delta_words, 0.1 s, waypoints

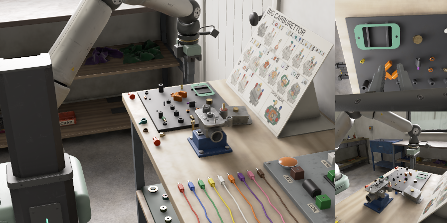R 47 713 1708, 0 100 0, 31 0 -95, 23. Camera 1649, -2 44 90, 100 3 0

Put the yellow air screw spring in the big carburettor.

R left 23 down 28 away 67 tipaway 0
